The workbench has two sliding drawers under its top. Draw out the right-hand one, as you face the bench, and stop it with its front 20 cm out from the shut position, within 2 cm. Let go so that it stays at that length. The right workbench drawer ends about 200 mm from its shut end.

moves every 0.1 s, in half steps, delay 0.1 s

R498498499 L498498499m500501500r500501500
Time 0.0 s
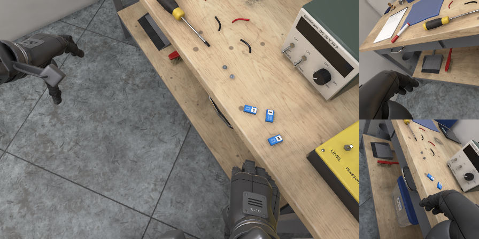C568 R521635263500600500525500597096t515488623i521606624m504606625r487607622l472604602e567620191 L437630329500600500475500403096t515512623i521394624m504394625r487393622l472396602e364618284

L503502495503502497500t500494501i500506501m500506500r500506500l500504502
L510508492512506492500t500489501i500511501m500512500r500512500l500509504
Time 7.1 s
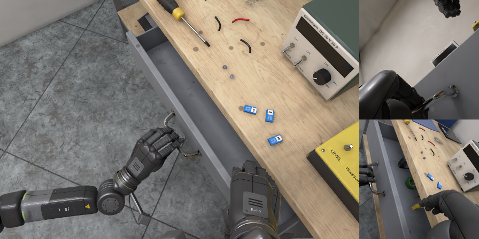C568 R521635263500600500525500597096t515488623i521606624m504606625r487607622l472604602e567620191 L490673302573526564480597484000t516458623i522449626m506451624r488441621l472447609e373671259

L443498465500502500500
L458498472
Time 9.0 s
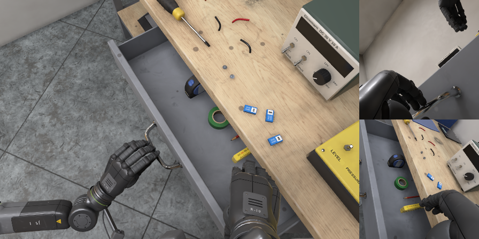C568 R521635263500600500525500597096t515488623i521606624m504606625r487607622l472604602e567620191 L475673294573526563480596483031t515476624i522429624m506430625r488425621l472432609e356671254

L443488465t500517500i499486502m499485500r500482500l500481499
L450488470t500517500i500490503m499486501r500482500l501485498
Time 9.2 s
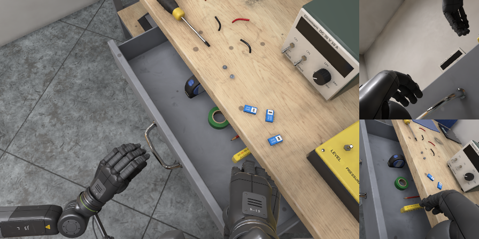C568 R521635263500600500525500597096t515488623i521606624m504606625r487607622l472604602e567620191 L470672290573526563480596483054t515487624i521416623m504418624r488414622l472420610e350670252

L456488475t500518500i500488501m500485501r500484500l501486497
L471490482t500517498i500485499m500484500r500489500l500488496
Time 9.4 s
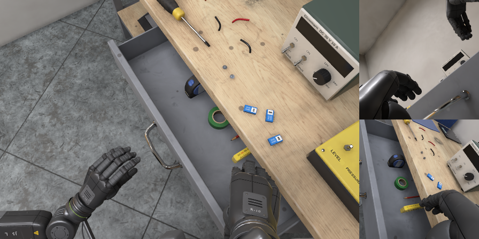C568 R521635263500600500525500597096t515488623i521606624m504606625r487607622l472604602e567620191 L465670287573526563480596483073t515498625i521409625m504409625r488402622l472410608e346669250

L483494490i500487499m500487500l500490496
L492498494t500506499m500493500l500492496e494494504
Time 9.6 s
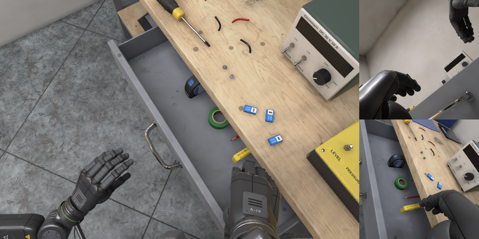C568 R521635263500600500525500597096t515488623i521606624m504606625r487607622l472604602e567620191 L462670285573526563480597483095t515509624i521399625m504398625r487394622l472401605e344669249

hold
hold
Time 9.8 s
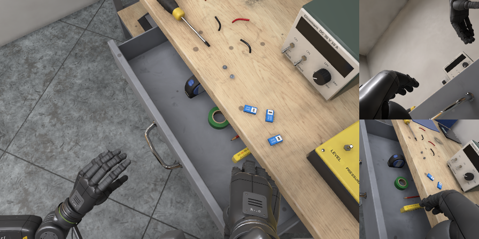C568 R521635263500600500525500597096t515488623i521606624m504606625r487607622l472604602e567620191 L461670285573526563480596483096t515512623i521394624m504394625r487394622l472397603e344668250

hold
hold
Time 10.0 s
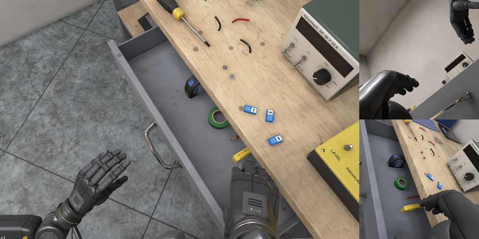C568 R521635263500600500525500597096t515488623i521606624m504606625r487607622l472604602e567620191 L461670285573526563480597483096t515513623i521394624m504394625r487394622l472396602e344668250

hold
hold
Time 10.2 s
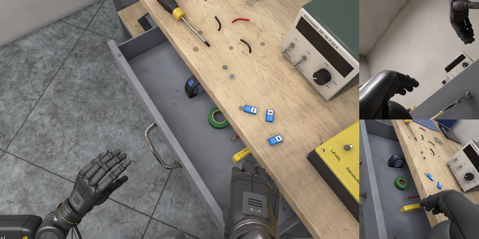C568 R521635263500600500525500597096t515488623i521606624m504606625r487607622l472604602e567620191 L461670285573526563480597483096t515513623i521394624m504394625r487394622l472396602e344668250

hold
hold
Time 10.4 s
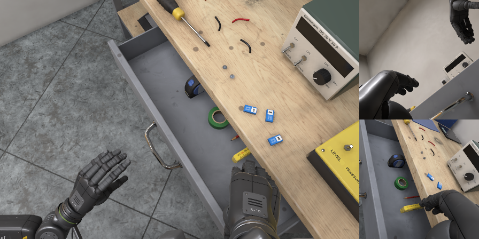C568 R521635263500600500525500597096t515488623i521606624m504606625r487607622l472604602e567620191 L461670285573526563480597483096t515513623i521394624m504394625r487394622l472396602e344668250

hold
hold
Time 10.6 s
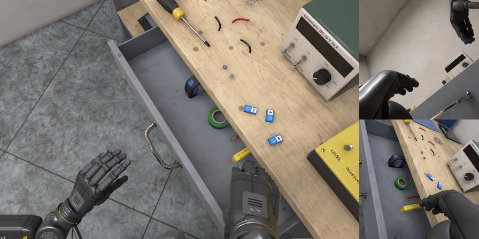C568 R521635263500600500525500597096t515488623i521606624m504606625r487607622l472604602e567620191 L461670285573526563480597483096t515513623i521394624m504394625r487394622l472396602e344668250

hold
hold
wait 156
done
